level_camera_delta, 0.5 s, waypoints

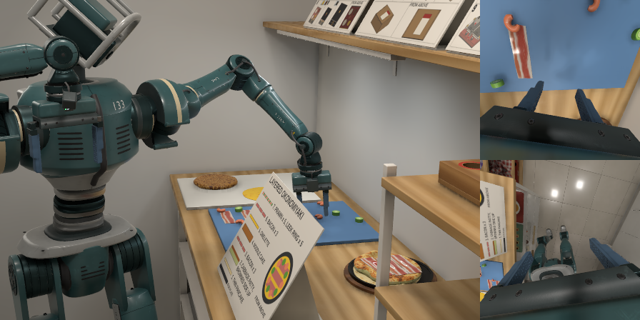R -333 314 1178, 0 100 0, -82 0 -58, 110. L 219 621 1749, 9 100 0, 100 -9 -3, 62. Base. Camera 711, 0 25 97, 100 0 0

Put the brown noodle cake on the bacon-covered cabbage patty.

R500500500 L481499539500504498503 B500500500
